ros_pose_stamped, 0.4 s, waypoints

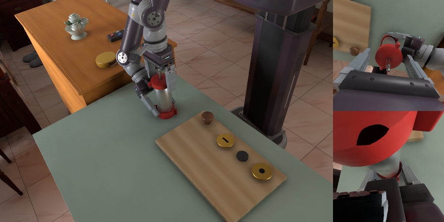R 486 77 805, -19 75 -64, 97 23 -1, 67. L 483 85 933, 0 0 -100, 17 -98 0, 94. Base. Camera 739 698 1452, -27 -65 -71, -87 48 -11
right_pose: {position: {x: 0.4860, y: 0.0773, z: 0.8055}, orientation: {x: -0.561, y: -0.710, z: -0.260, w: 0.337}}
right_gripper: {position: 0.0670}
left_pose: {position: {x: 0.4835, y: 0.0847, z: 0.9329}, orientation: {x: -0.996, y: -0.088, z: -0.001, w: 0.000}}
left_gripper: {position: 0.0939}
base: {forward: 0.0000, left: 0.0000, turn_left: 0.000}

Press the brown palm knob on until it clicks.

right_pose: {position: {x: 0.4854, y: 0.0777, z: 0.8056}, orientation: {x: -0.561, y: -0.711, z: -0.259, w: 0.336}}
right_gripper: {position: 0.0576}
left_pose: {position: {x: 0.4791, y: 0.0871, z: 0.9579}, orientation: {x: -0.996, y: -0.088, z: -0.002, w: 0.001}}
left_gripper: {position: 0.0899}
base: {forward: 0.0001, left: -0.0002, turn_left: 0.000}
